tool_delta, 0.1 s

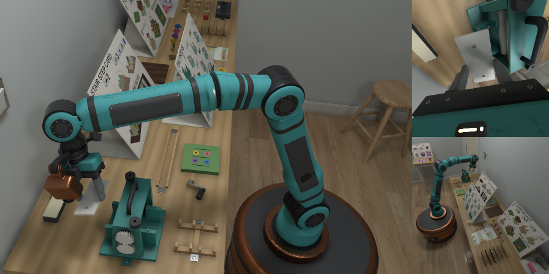R -233 830 674, 23 95 -21, 95 -26 -14, 55. Camera 1783, 6 66 75, 100 -9 0

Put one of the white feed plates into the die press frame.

R510514533497502493490
